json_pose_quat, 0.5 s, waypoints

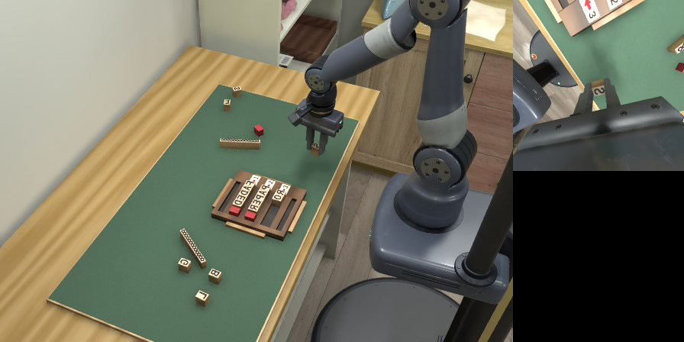R 361 -72 95, 0 -1 -100, 97 -23 0, 23. Base. Camera 151 1019 1079, 23 -68 -70, -94 -33 1
{"arm": {"position": [0.361, -0.072, 0.095], "rotation": [0.004, 0.784, 0.620, -0.002], "gripper": 0.023}, "base": [0.000, 0.000, 0.000]}

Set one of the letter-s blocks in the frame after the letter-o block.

{"arm": {"position": [0.405, 0.079, 0.092], "rotation": [0.000, 0.740, 0.673, 0.002], "gripper": 0.010}}
